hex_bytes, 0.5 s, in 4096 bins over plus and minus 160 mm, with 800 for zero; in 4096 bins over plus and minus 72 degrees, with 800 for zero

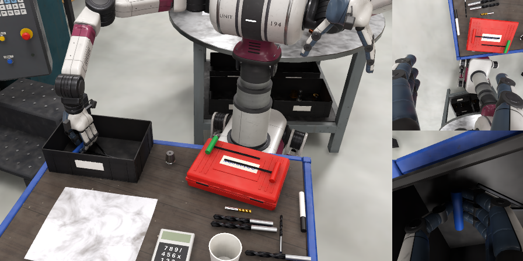R -394 865 1016, -3 100 2, 92 4 -39, 13, tips 0 -16 144, 23 15 146, 0 15 146, -23 14 146. L 332 432 823, 0 100 0, -93 0 38, 126, tips 0 76 145, 23 -74 147, 0 -74 147, -23 -74 147. Camera 887, 0 62 78, 100 0 0

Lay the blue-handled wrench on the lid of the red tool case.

7FD7E65E7800800800FF7800800800800800800800800800800800800800800800800800800000800800800800800800800800800800800800
